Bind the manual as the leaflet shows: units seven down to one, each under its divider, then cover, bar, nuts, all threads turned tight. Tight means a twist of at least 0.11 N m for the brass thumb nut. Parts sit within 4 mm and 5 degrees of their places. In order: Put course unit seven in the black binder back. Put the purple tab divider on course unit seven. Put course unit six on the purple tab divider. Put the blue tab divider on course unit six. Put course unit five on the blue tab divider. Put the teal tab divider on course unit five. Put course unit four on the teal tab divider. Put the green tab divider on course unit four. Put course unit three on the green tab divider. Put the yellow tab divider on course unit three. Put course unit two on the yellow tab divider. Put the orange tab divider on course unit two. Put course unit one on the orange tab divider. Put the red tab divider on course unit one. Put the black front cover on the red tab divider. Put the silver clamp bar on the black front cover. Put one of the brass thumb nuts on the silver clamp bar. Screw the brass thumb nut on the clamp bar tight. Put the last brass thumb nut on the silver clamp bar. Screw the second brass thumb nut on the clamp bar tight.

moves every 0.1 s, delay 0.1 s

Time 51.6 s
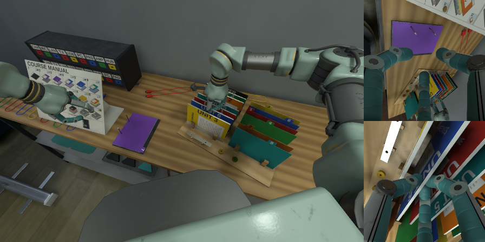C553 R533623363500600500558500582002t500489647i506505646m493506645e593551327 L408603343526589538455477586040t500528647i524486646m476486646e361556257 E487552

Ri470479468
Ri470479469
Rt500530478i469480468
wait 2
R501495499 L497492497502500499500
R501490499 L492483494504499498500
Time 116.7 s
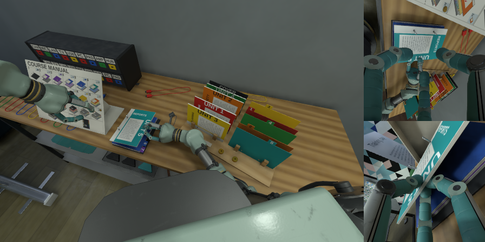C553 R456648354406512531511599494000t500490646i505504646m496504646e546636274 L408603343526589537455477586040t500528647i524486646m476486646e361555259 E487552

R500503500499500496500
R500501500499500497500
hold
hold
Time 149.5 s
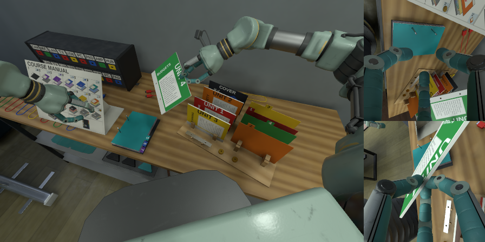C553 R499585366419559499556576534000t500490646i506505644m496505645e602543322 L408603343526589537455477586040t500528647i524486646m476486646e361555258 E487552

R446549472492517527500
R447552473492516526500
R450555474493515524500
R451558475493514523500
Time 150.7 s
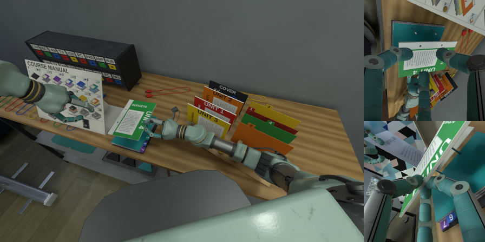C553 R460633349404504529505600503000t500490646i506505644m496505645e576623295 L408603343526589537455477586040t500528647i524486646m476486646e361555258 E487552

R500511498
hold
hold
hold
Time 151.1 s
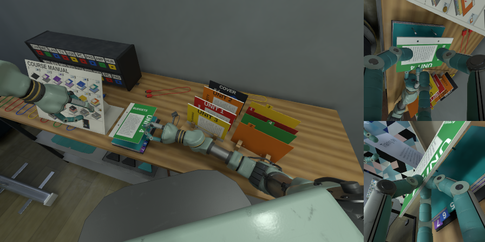C553 R459639348405502530503600502000t500490646i506505644m496505645e571628288 L408603343526589537455477586040t500528647i524486646m476486646e361555258 E487552

hold
hold
hold
R501497501
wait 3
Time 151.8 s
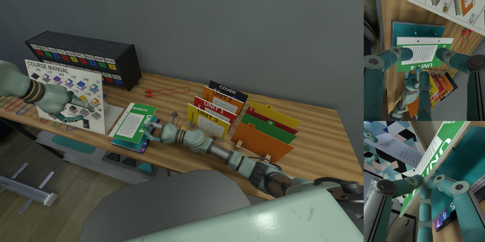C553 R459639348405502531503600502000t500490646i506505644m496505645e571628288 L408603343526589537455477586040t500528647i524486646m476486646e361555258 E487552

hold
R498502499500500501500
R494506499499501501500
R491509498498501502500
R491510498
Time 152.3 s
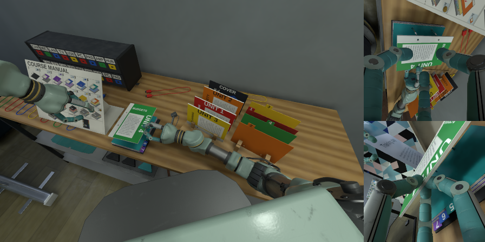C553 R458640349405502531503600502000t500490646i506505644m496505645e569629287 L408603343526589537455477586040t500528647i524486646m476486646e361555258 E487552

R495509498499501501500
R499509499
R501506500
R501503501
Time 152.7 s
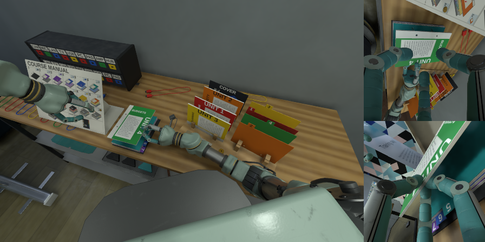C553 R456644349405502532502600501000t500490646i506505644m496505645e565631285 L408603343526589537455477586040t500528647i524486646m476486646e361555258 E487552

R500501501
R499500500
hold
R499499498
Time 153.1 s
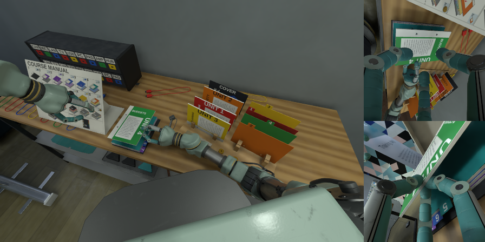C553 R456645349405502532502600500000t500490646i506505644m496505645e564631284 L408603343526589537455477586040t500528647i524486646m476486646e361555258 E487552

R500499497
R501500497
hold
R502500499
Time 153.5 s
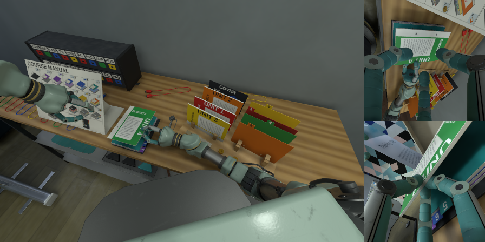C553 R455645348405502532502600500000t500490646i506505644m496505645e564632284 L408603343526589537455477586040t500528647i524486646m476486646e361555258 E487552

R502502500
R501504500
hold
hold
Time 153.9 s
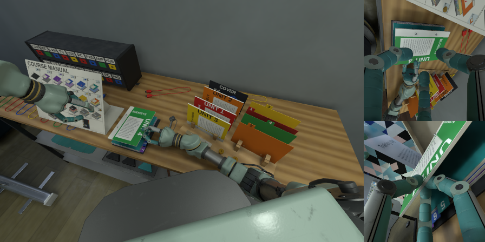C553 R456646349405502532502600500000t500490646i506505644m496505645e563632283 L408603343526589537455477586040t500528647i524486646m476486646e361555258 E487552

hold
R501499499
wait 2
R501499500500500500500
R501499500499500499500
R500499500499500497500
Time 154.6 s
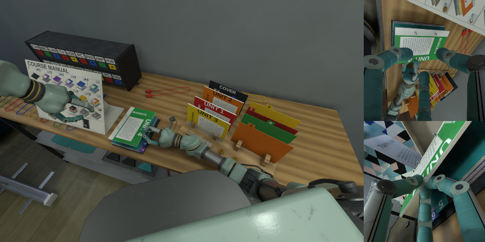C553 R456647349405502532502600500000t500490646i505505644m496505645e563632283 L408603343526589537455477586040t500528647i524486646m476486646e361555258 E487552

R500499499499500496500
R499499499498500494500
R500500499498500493500
R500501500498500493500
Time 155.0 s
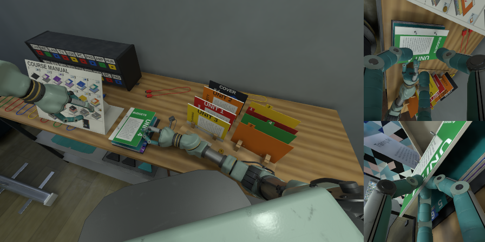C553 R455647349405506532506600499000t500490646i505505644m496505645e565630286 L408603343526589537455477586040t500528647i524486646m476486646e361555258 E487552

R500501500498500494500
hold
R501499500499500497500
hold
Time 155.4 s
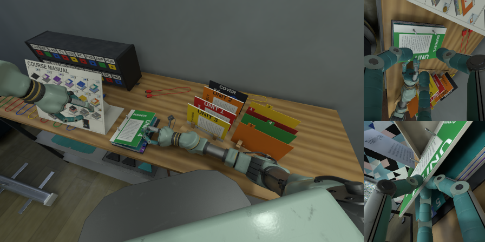C553 R455648349406513532512599496000t500490646i505505644m496505645e569626293 L408603343526589537455477586040t500528647i524486646m476486646e361555258 E487552

hold
R501499499
hold
hold
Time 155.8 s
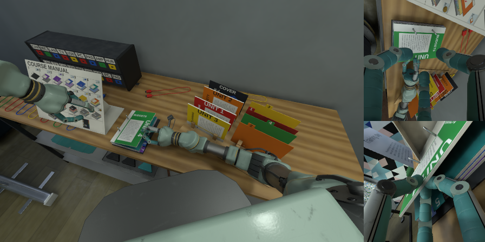C553 R455649349406515532515599496000t500490646i505505644m496505645e570624295 L408603343526589537455477586040t500528647i524486646m476486646e361555258 E487552

R501498499500500500500t500516491i483489487m518488486
R502497499t500499500i499500500m501500500
Rt500498500i501501500m499501500
R503498498t500498500i502501500m498501500
R503498498t500498499i502501499m497501499
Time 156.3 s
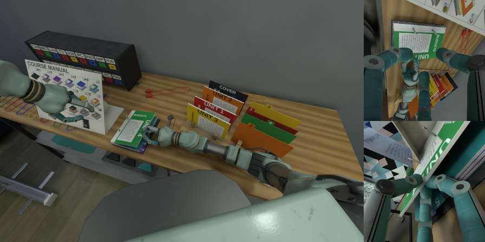C553 R455649349406515532515599495004t500488646i507506645m494506646e570624296 L408603343526589537455477586040t500528647i524486646m476486646e361555258 E487552

R504498497t500494500i505502500m493503500
R508497497t500494500i507502501m491503500
R512496495i508502502m491502501
R517495494i507502502m495501501
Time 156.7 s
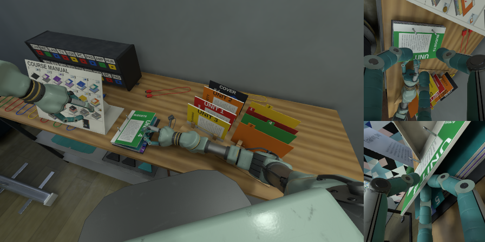C553 R456649348406515531515599495014t500483646i511509645m489509646e571624296 L408603343526589537455477586040t500528647i524486646m476486646e361555258 E487552

R520493493i506501502
R522491492i502500501
R523488492i499499500
R523480492500499499500
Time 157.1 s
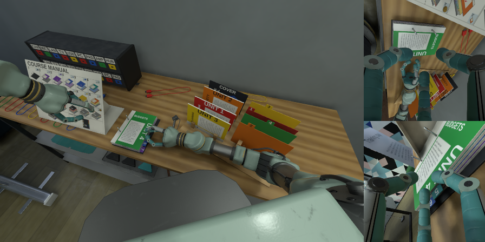C553 R462647347406515532515599496023t500481646i519510647m484510646e577622295 L408603343526589537455477586040t500528647i524486646m476486646e361555258 E487552

R523472494501498498500
R526463496502496495500
R532459498503494491500
R541458500505491486500
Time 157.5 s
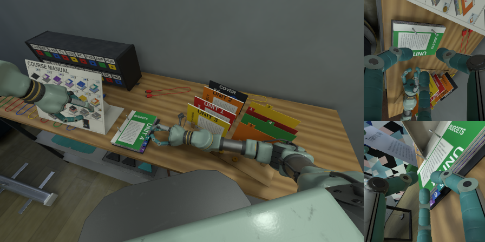C553 R469640345406517530517599497022t500481646i517509647m484510646e587612302 L408603343526589537455477586040t500528647i524486646m476486646e361555258 E487552

R549460500506489482500
R556463500507487479500
R559465500507486477500
R562467501507485475500
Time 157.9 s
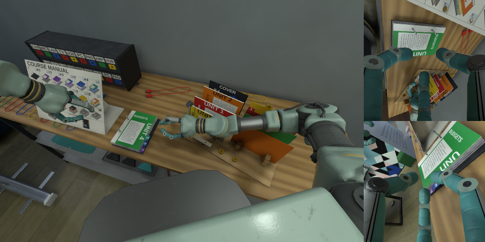C553 R482628344408531522533594505022t500481646i517509647m484510646e600581316 L408603343526589537455477586040t500528647i524486646m476486646e361555258 E487552

R563469501508484474500
R564471502508484474500e516410493
R565473501508483473500e515423486
R566475501508483473500e515438481
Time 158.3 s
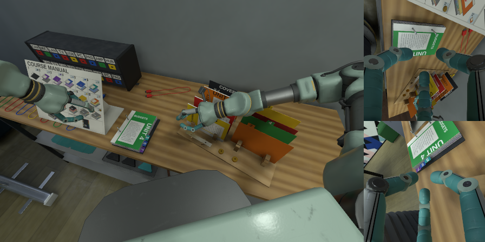C553 R502619345416554511555581520022t500481646i517509647m484510646e608550318 L408603343526589537455477586040t500528647i524486646m476486646e361555258 E487552

R567478500509482472500e519457476
R567481501509482472500e522474474
R567483501509482471500e522487475
R567485501509483471500e520494477
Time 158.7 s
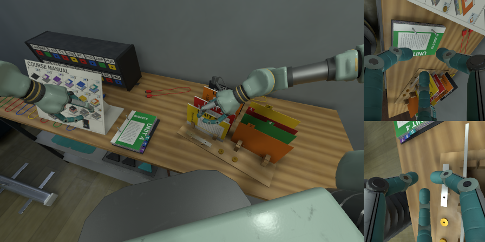C553 R523612345433575503570561538022t500481646i517509647m484510646e614533310 L408603343526589537455477586040t500528647i524486646m476486646e361555258 E487552

R567486502509483471500e517498480
R567489502509483471500e516503482
R567491502509483471500e514506484
R567494501509483471500e514511485
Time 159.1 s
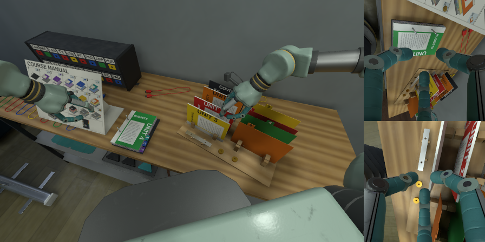C553 R544609345458591501575534556022t500481646i517509647m484510646e621532302 L408603343526589537455477586040t500528647i524486646m476486646e361555258 E487552

R567498501509483472500e513514486
R566502501509483472500e512516487
R562505501508484473500e510512488
R554507500507486476500e508512490
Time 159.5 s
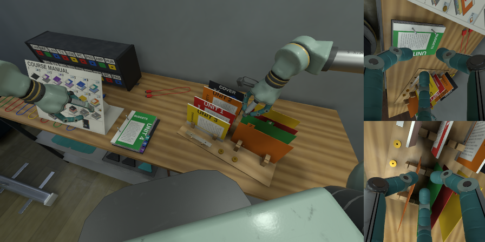C553 R566609345486599506569506572022t500481646i517509647m484510646e626537296 L408603343526589537455477586040t500528647i524486646m476486646e361555258 E487552

R542507500506490481500e506509492
R529505500504493487500e504507495
hold
hold
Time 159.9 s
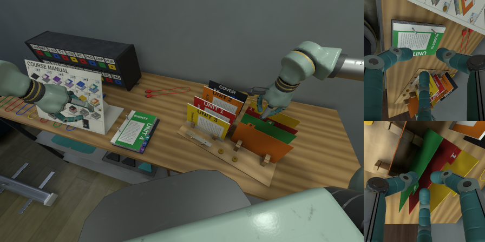C553 R582611346507599512559486580022t500481646i517509647m484510646e629540292 L408603343526589537455477586040t500528647i524486646m476486646e361555258 E487552

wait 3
R500498499
hold
hold
R500499499
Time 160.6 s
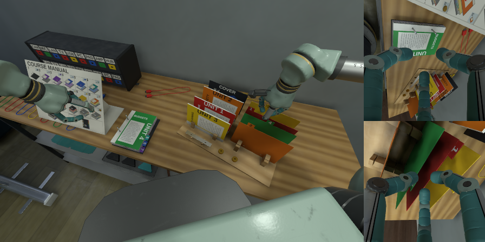C553 R583611346509599513557484581022t500481646i517509647m484510646e629541291 L408603343526589537455477586040t500528647i524486646m476486646e361555258 E487552

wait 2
R500503499
R500509499
R501516499500500501500
R501521498
R501523498
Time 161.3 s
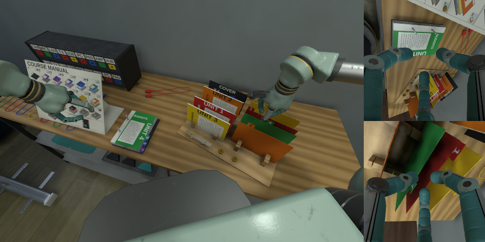C553 R583614346509599513557484581022t500481646i517509647m484510646e629541292 L408603343526589537455477586040t500528647i524486646m476486646e361555259 E487552

R500523498
R500520499
R500517499
R500513499
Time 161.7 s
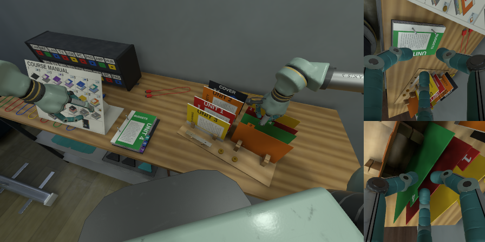C553 R584621346508599512557485581022t500481646i517509647m484510646e629544293 L408603343526589537455477586040t500528647i524486646m476486646e361555258 E487552

R500509498
hold
hold
R500500499
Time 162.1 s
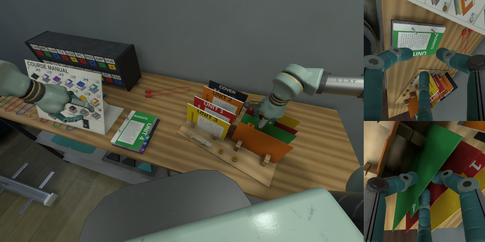C553 R584625346508599513557485581022t500481646i517509647m484510646e629545293 L408603343526589537455477586040t500528647i524486646m476486646e361555258 E487552

hold
hold
hold
Rt500504501i495498500m504497500
hold
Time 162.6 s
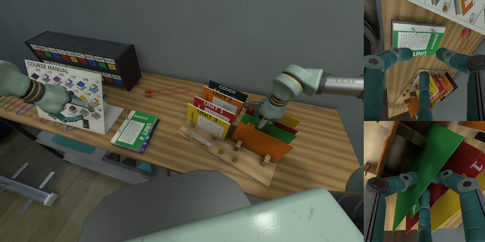C553 R584626346508599513557485581022t500481646i517509647m484510646e629545293 L408603343526589537455477586040t500528647i524486646m476486646e361555258 E487552

Rt500504500i495497500m504497500
Rt500506500i495497500m504497500
Rt500506500i495497500m504497500
Rt500505500i495497500m505498500
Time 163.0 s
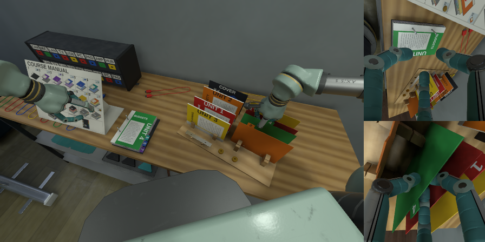C553 R584626346508599513557485581011t500486647i512507647m488507647e629545293 L408603343526589537455477586040t500528647i524486646m476486646e361555258 E487552

Rt500506500i495497500m505498500
Rt500501499i495497499m505497499
R500498499m505497499
Rt500513492i484490489m514491490
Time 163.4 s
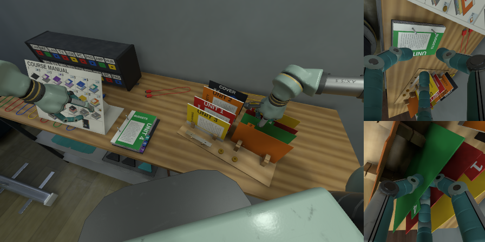C553 R584626346508599513557485581002t500490648i507505648m492505647e629545293 L408603343526589537455477586040t500528647i524486646m476486646e361555258 E487552

Rt500525485i472483476m527484477
Rt500533476i464479461m535480463
Ri465479463m534480465
Rt500530477
